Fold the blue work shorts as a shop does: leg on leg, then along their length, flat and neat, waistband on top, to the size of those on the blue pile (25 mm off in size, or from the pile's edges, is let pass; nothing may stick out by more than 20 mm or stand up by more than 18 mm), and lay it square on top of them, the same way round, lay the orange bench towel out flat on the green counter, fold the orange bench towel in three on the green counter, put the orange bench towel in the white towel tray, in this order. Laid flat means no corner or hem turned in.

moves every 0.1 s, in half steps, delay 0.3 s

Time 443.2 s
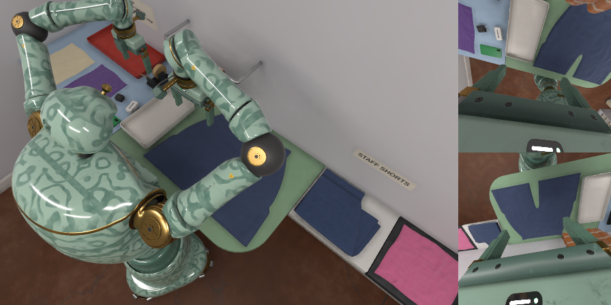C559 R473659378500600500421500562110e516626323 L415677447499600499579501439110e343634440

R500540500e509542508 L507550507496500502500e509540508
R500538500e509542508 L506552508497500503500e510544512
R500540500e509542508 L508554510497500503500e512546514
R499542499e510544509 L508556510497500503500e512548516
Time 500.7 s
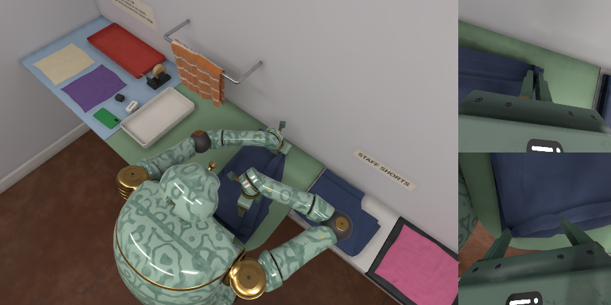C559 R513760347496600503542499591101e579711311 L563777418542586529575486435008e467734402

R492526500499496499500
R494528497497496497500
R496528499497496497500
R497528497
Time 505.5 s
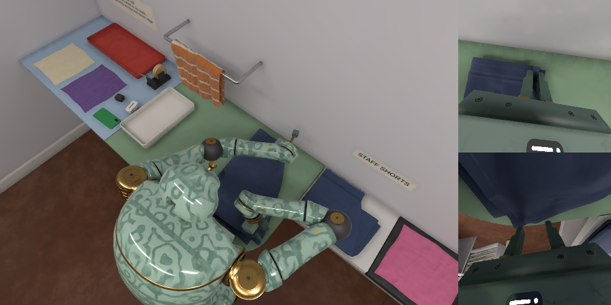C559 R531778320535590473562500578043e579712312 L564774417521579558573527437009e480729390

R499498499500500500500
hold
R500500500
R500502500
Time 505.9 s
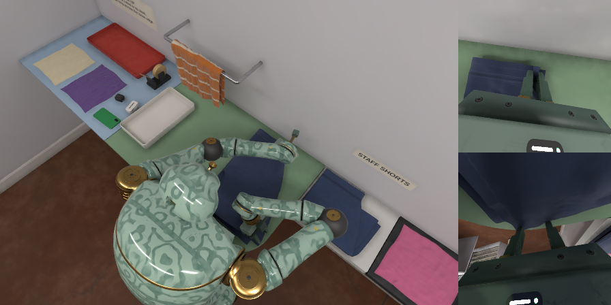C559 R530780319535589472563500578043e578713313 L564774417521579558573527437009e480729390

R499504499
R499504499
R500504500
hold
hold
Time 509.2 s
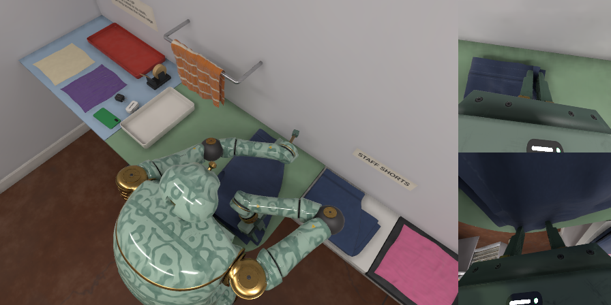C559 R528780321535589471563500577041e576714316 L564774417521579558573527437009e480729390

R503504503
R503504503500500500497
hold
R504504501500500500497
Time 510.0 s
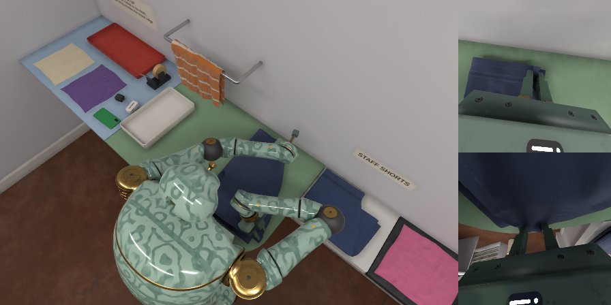C559 R529780322535589471563500577029e577714315 L564774417521579558573527437009e480729390

R503504503
R503504503500500500497
hold
R503504500501500501497
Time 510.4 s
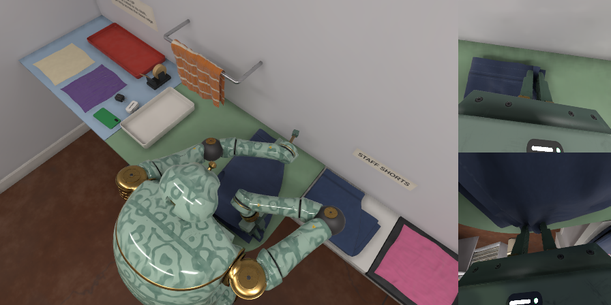C559 R530780322536589471563500578024e577713315 L564774417521579558573527437009e480729390

R504504501
R504504501500500500497
hold
R501504501500500500497
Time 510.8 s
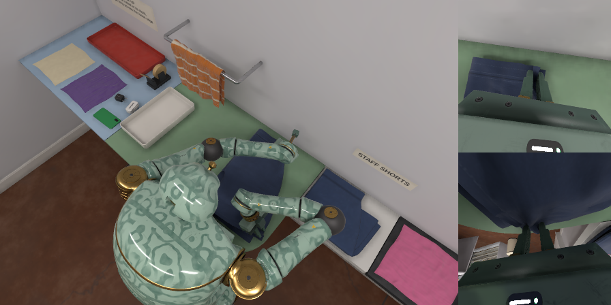C559 R530780323535589472563500578019e577713315 L564774417521579558573527437009e480729390

R503504503
R504504501500500500497
R503504500
R501504499500500500497
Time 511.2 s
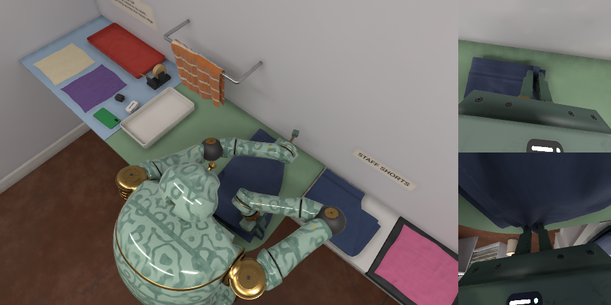C559 R530780323535589471563500578014e577713315 L564773417521579558573527437009e480729390

hold
R501504499500500500497
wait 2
R501504499500500500494
R501504499500500500494
R501504499500500500495
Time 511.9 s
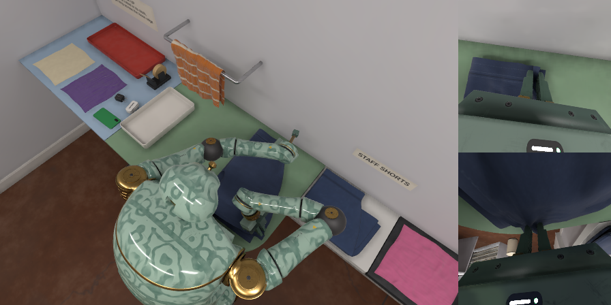C559 R531780323535589471563500578012e577713315 L564773417521579558573527437009e480729390

R501504499500500500495
R500502497500500500495
hold
R501504499
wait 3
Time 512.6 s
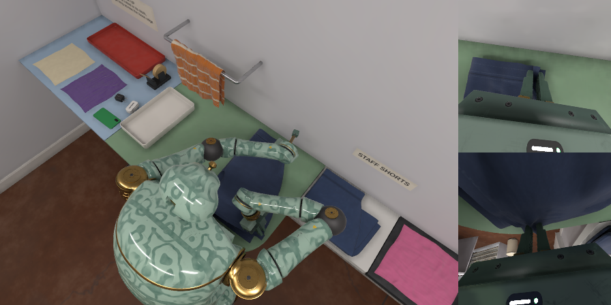C559 R531780323535589471563500578010e577713315 L564773417521579558573527437009e480729390

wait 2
R497494500500500503500 L499496501e499492504
R494484503499502504500 L497490503e493488507
R490470505497502506500 L493486505501502499500
R485458508496502507500 L490482505
R481450512496502510500 L486478509500500497500
R478444515495502512500 L488476510501500496500
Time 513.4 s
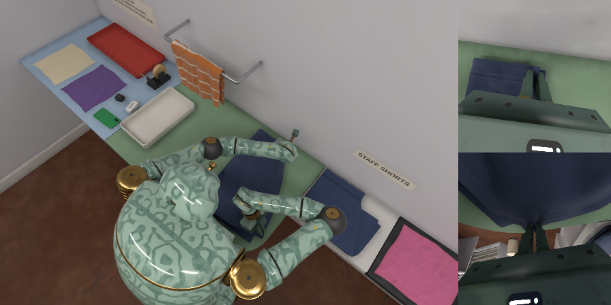C559 R530778324533590471563502577008e577711314 L563772418521579558573527437009e479727392

R477442517495502512500 L486474512501500496500
R474444517495504512500 L484474512
R473446518496504513500 L484476512500500497500
R473448518496502513500 L485476513501500496500
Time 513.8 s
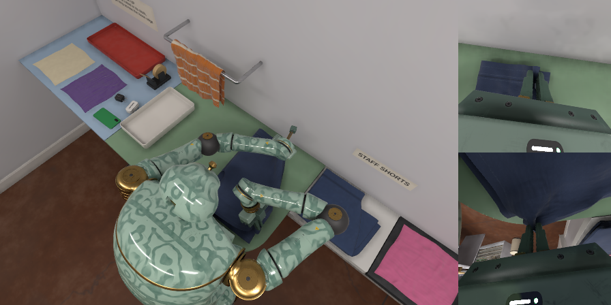C559 R526767327526591467564509576007e577705314 L561768420523578558573526436009e475726397

R473450518496502510500 L485476513
R470452518496504510500 L484476512503502497500
R467452521499504510500 L482474514501502496500
R466454523503502508500 L482474514501500496500
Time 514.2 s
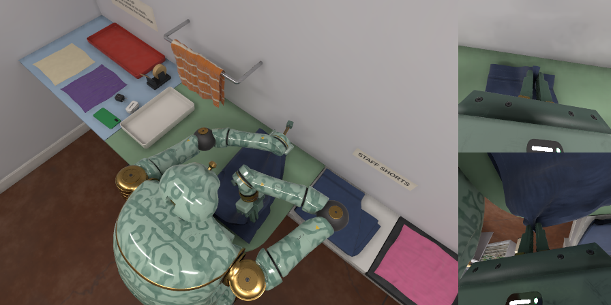C559 R520755331516592465564517575007e574701316 L558763423525577558573524436009e471725401

R464454524503502508500e480490522 L481474515501500496500
R463456526503502508500 L481474515500500494500
R462456527503502508500 L481474515500500494500
R459458527503502508500 L480476517501500496500
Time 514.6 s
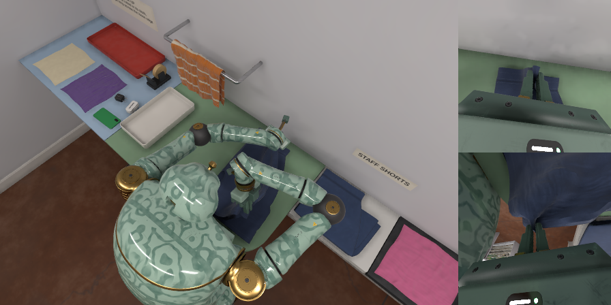C559 R513744336509593465564522573007e570697321 L554758426528576559573523436009e466723406

R457458529505502507500 L480476517501500496500
R459460530505502507500 L480476517501502496500
R457462529503502508500 L480476517501502496500
R456464530503502508500 L478476518501500496500
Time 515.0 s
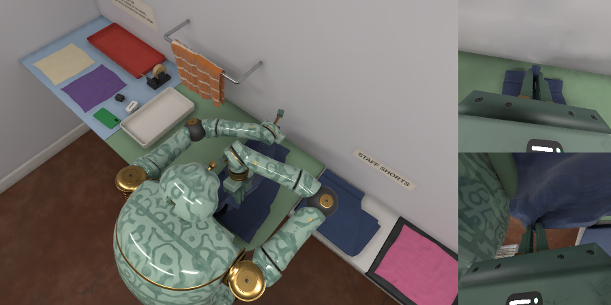C559 R504735342503594467564524573007e564693326 L550752429531575559574520436009e461722410

R458464532505502507500 L478478518501500496500e474488517
R458466532503502506500 L480478517501500496500
R456468530502502504500 L477480517500500497500
R455468532504502504500 L475482518500500497500
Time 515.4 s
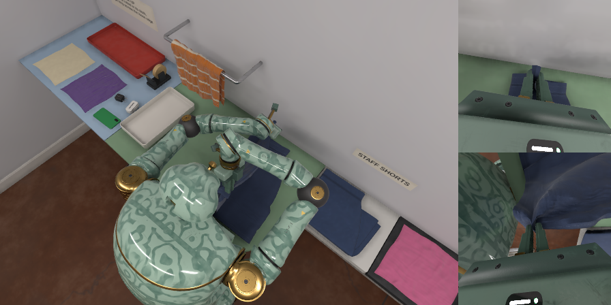C559 R495727349497595469564526573007e557689331 L546748433534573559574518435009e455721414

R456470533 L477482520501500496500
R456470533504502504500 L477482520
R453472533 L475482518503500497500
R453474533504500504500 L477482517501500496500
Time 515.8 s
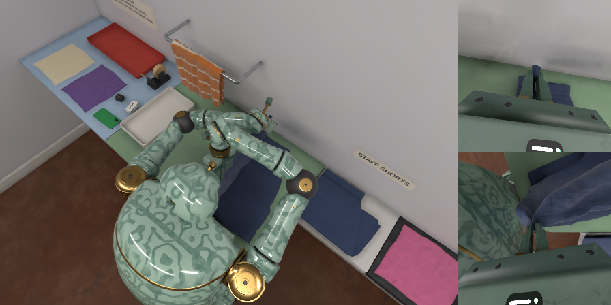C559 R485719357494596471564526573007e547684335 L541744438536572559574516435009e449719417

R458478532504500504500e454490515 L478484518
R464480527e457496515 L481488515501500499500
R473486521501502501500e465494509 L485490511
R479490514e478496504 L490494508501500499500
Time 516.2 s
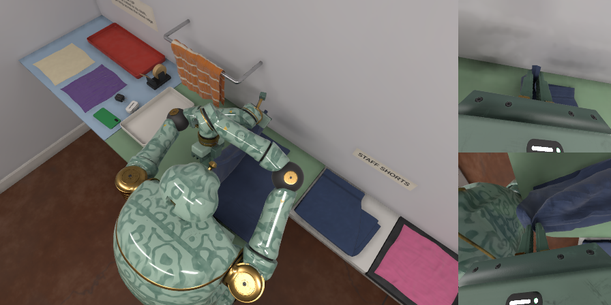C559 R475714364491596474563526573007e536680338 L536740442538571559575514435009e444719420

R489494506501500501500e493498499 L496496504
Re500496497
hold
hold
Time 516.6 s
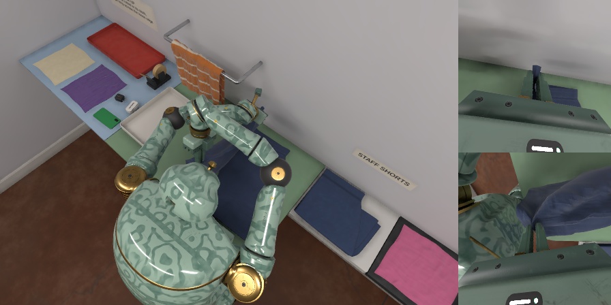C559 R470711369490596474564526573007e531679340 L533739444539570560575514435009e441719421

L499498499
hold
hold
hold
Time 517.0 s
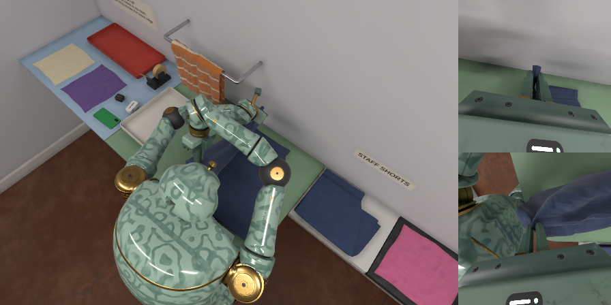C559 R470711369490596475564526573007e531679340 L533739444539570560575514435009e441719421

hold
hold
hold
hold
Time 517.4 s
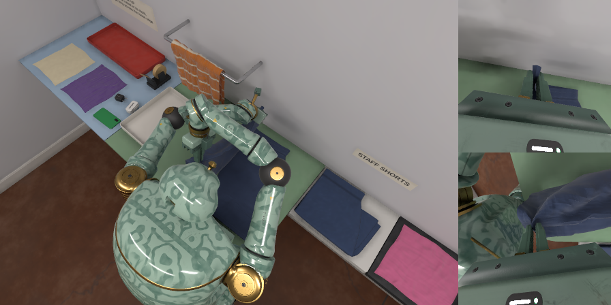C559 R470711369490596475564526573007e531679340 L533739444539570560575514435009e441719421

hold
hold
hold
hold
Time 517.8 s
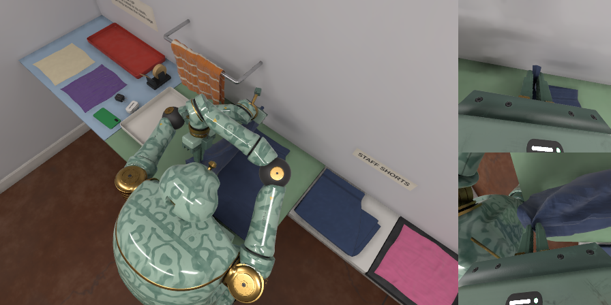C559 R470711369490596475564526573007e531679340 L533739444539570560575514435009e441719421

hold
hold
R500500497
R504504496 L501500496
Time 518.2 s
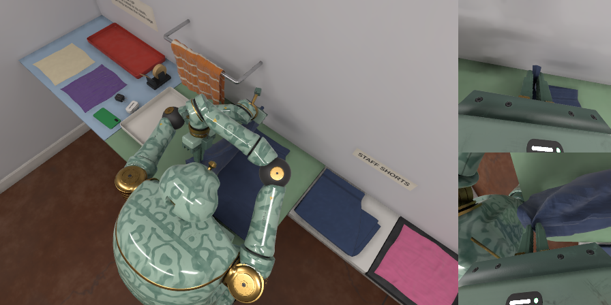C559 R470711369490596475564526573007e531679339 L533739444539570560575514435009e441719421

R507508493499500501500 L504504496501500501500
R511516488 L507508493503500503500
R515522484499500501500 L508512491504500504500
R517526481 L511514488504500504500
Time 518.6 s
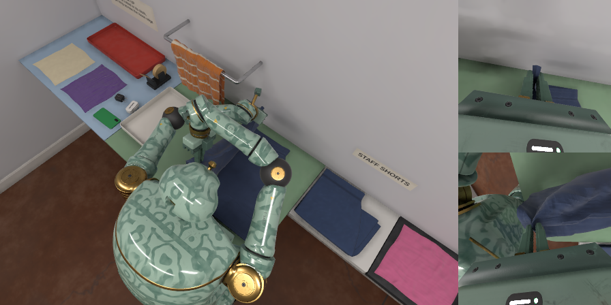C559 R471712368490596475564526573007e532680340 L533739444538570560575514435009e442719420

R522528479499500501500 L514516488504500504500
R523530478497500503500 L514516488503500506500
R523530478 L514516488505500507500
R523530478497500500500 L513516485506500505500
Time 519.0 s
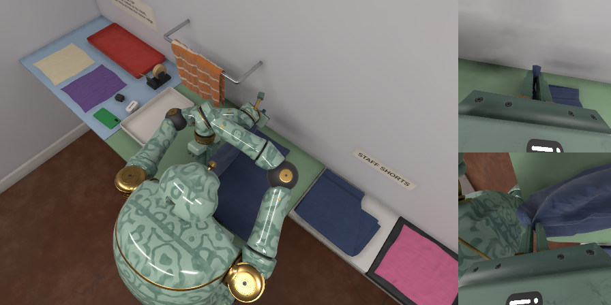C559 R475718364489596474563527573007e539685339 L536742442536569562574519436009e445720419

R522530476497500500500 L512516487506500505500
R522530476499500501500 L514516488504500504500
R523530478497500503500 L515514487504500504500
R523528478 L513514485503500506500
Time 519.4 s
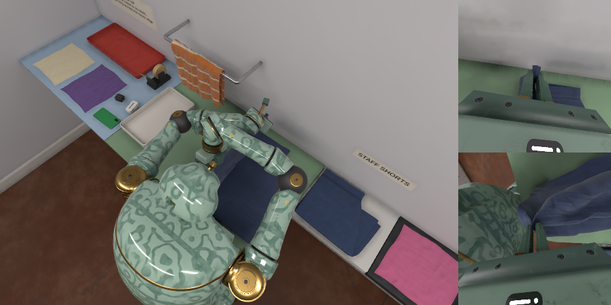C559 R480725360488595472563529572007e547691338 L539746439533569565573524436009e449721417

R523528478e531536490 L513514485505500507500
R523528478497500500500e529534489 L515514487506500505500
R523528478496500502500 L515514487504500504500
R523528478 L513514485504500504500
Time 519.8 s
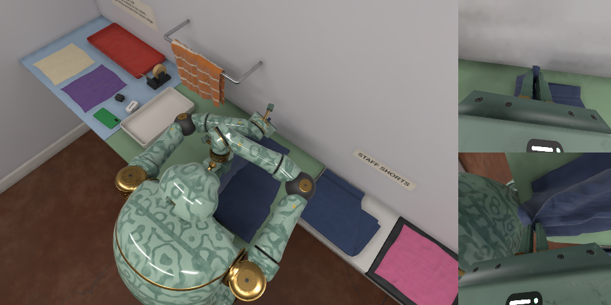C559 R485732355486595471562531572007e554699336 L542750436530568567572529437009e454722415

R524530476499500501500 L513516485506500505500
R524530476497500503500 L515516487506500505500
R524528476 L515514487503500506500
R523528478499500499500 L513514485503500506500
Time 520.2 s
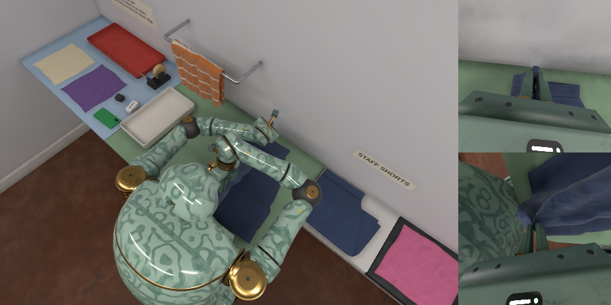C559 R491739350485594470562533571007e560705332 L545753433528566569571534438009e459724412

R523528478 L512514487504500504500
R523528478497500497500 L514514488504500504500
R524528476 L514514488
R524528476499498499500 L512514487503500503500
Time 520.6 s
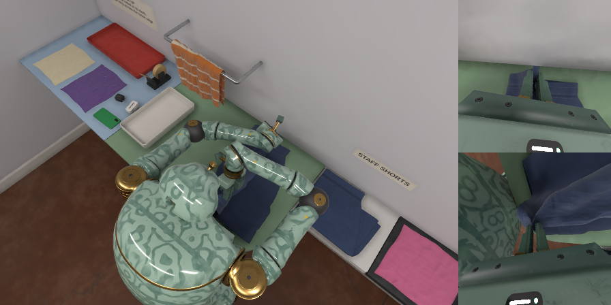C559 R496745345485594469562534571007e566710328 L548757431525565571570539440009e463725408

R523528475499498499500 L512514487504502504500
R524528476497500497500 L512516487504500504500
R523528478497500497500 L514516488504500504500
R522526479 L512512490
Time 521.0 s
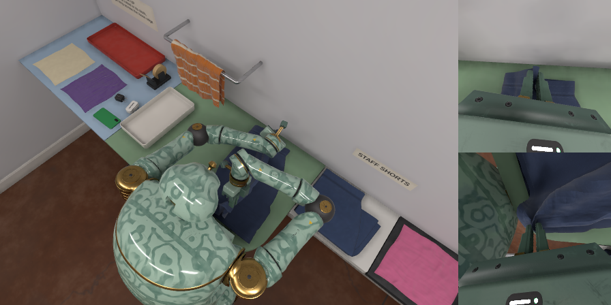C559 R502752340486593467562534571007e571713323 L551760428524564573568543440009e467726405

R517522481499498499500 L509510490502500504500
R512516487 L507508493
R508510491 L505504494501500501500
R505504494
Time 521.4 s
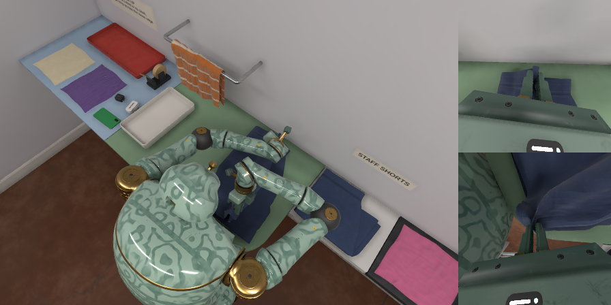C559 R506757336487593466562535570008e574716318 L554763426522563574567545441009e470727402

L499500499
R499500499
hold
hold
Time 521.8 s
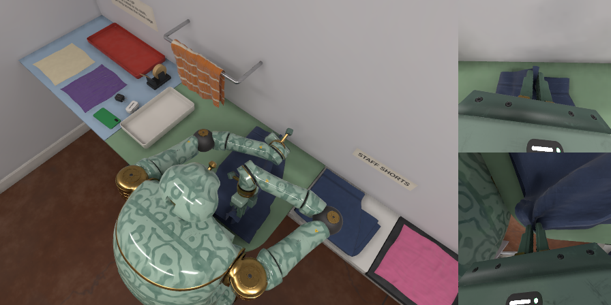C559 R508759335488593465562534571008e576717316 L555764425521563575567547442009e471728400

R499498499
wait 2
R503502497500500497500 L501500499501500501500
R505508494 L503502497
R511514488498500496500 L505506494503500503500
R515518487498498493500 L508510491502500504500
R519520485500498492500 L509512490502500504500
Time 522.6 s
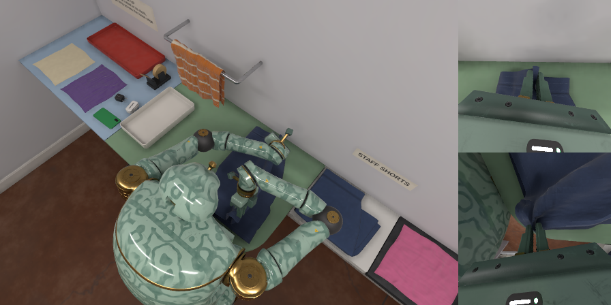C559 R508760335489593465562534571008e576717316 L555765425521563575566547442009e472728399

R520524483500498492500 L508512488503500506500
R522526482500498492500 L511514488505500507500
R522526482500498492500 L512516490503500506500
R522528482499496489500 L512516490503498506500
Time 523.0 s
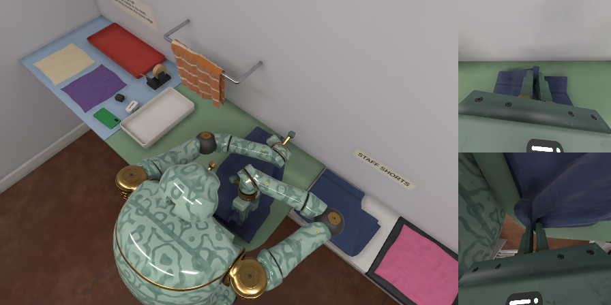C559 R512764332494593464563531571008e578717313 L557767424519562576565550443009e475729396

R522528482501496487500 L511514488502498504500
R520526483501498487500 L512514487502498504500
R520526483501498487500 L512514487
R519526485501498487500 L511514488500500503500
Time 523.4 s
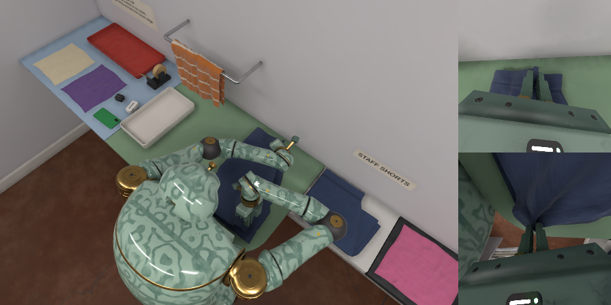C559 R517771328502593464563527573008e579717311 L559771421515561578563554445009e479730389

R515522487502498489500 L508512491499500504500
R511516488501500490500 L507510493
R508510491500500494500 L505506494
R504506496 L501502496501498501500
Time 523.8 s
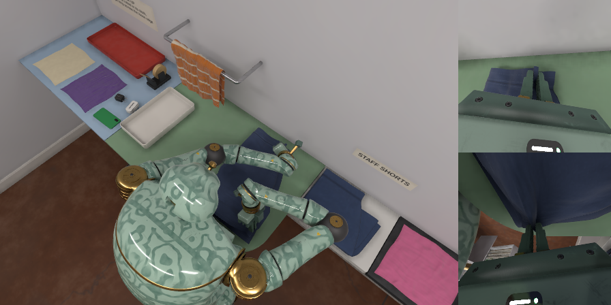C559 R521777325511593465564520574008e579717310 L562774419513561578562556445009e483731383

hold
L501498499500500500500
hold
hold
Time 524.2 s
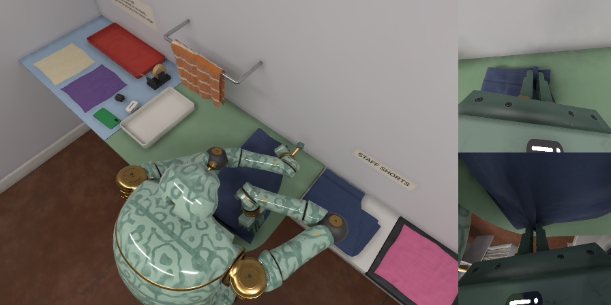C559 R523779323514593465565518574008e579718310 L563775418512561578562557446009e484731380

R500500500501500499540 L499498499500500500540
R500500500501500499540 L499498499500500500540
R499500499500500500534 L499498499500500500539
hold
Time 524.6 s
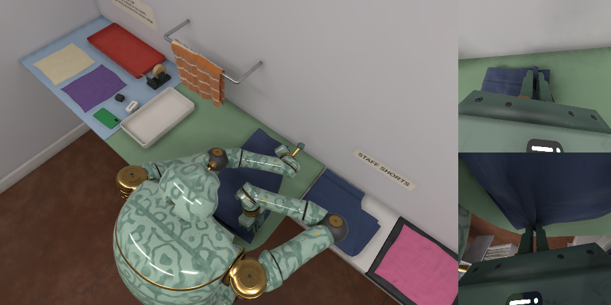C559 R523779323514593465565518574008e579718310 L563775418512561578562557446009e484731380

R500500500 L500500500
hold
hold
hold
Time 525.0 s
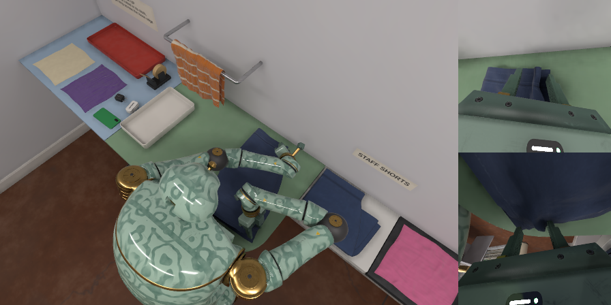C559 R523779323515593466565517574050e579718310 L563775418512561578562557446050e484731380

hold
R500496497 L501498496498500496500
R501488499 L502496491495500493500
R501478499e501494499 L505492486491500489500e494490519
R501470499 L505486480487500485500
R505458507503500503500 L500476473482498484500
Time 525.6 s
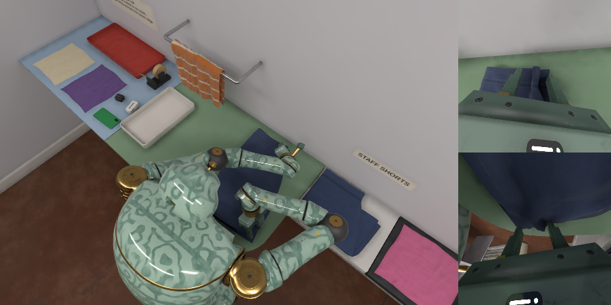C559 R523778323515593466565517574050e580717310 L563775417513562577563555445050e484731381

R508446518506502508500 L497464465481498483500
R511448524508502510500 L491458462481500485500
R513456528507502507500 L484460467481504491500
R513466528507502504500 L479464476482512499500
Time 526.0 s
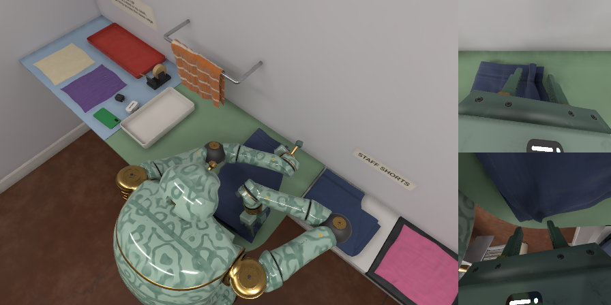C559 R524769325512594468565517574050e581712307 L564770411521569569569540440050e481729388

R511474526507502504500 L474466481485520505500
R511480524507500504500 L468468485485522508500
R511482521507500501500 L465470487485522511500
R509484519507500501500 L464472492485522511500
